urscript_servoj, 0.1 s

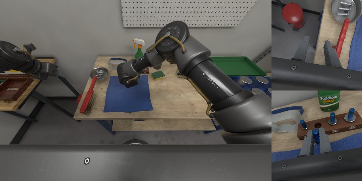R joints 100 -17 -131 87 -67 -50 23, 651 27 989, 90 0 -44, 0 -100 0, 13. L joints 128 70 -115 130 -76 -7 -32, 480 420 1103, 48 0 -88, -1 -100 0, 34. Torso joints 774. Base. Head 0 54. Camera 123 0 1460, 58 0 -81, 0 -100 0
servoj([1.7491, -0.2938, -2.2939, 1.5199, -1.1662, -0.8680, 0.3950]) # right
rq_move(225) # right
servoj([2.2340, 1.2183, -2.0006, 2.2687, -1.3210, -0.1288, -0.5567]) # left
rq_move(176) # left
set_torso([0.774])
set_base([0.000, 0.000, 0.0000])
set_head([-0.0007, 0.9509])

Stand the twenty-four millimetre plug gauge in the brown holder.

servoj([1.7405, -0.2815, -2.2957, 1.4843, -1.1168, -0.8651, 0.3309]) # right
rq_move(255) # right
servoj([2.2332, 1.2174, -2.0008, 2.2683, -1.3204, -0.1293, -0.5564]) # left
set_base([0.000, 0.000, -0.0003])
set_head([0.0016, 0.9508])
